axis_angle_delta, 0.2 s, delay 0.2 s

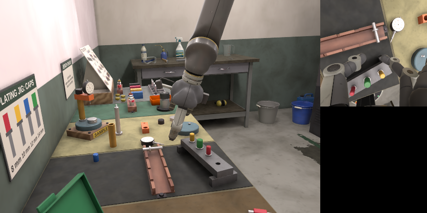R 583 -167 107, 28 -19 -94, -26 -96 11, 36, tips 0 -31 176, 30 125 157, 0 29 178, -30 125 157. Camera 687 592 425, -7 -95 -30, -100 9 -4

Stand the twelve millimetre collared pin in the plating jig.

position: 5.3 -2.1 -2.2; rotation: 0.09 0.85 0.51 16.7; gripper: 3.7; thumb: 0.0 -0.1 0.0; index: 0.0 0.0 0.0; middle: 0.0 0.0 0.0; ring: 0.0 0.0 0.0
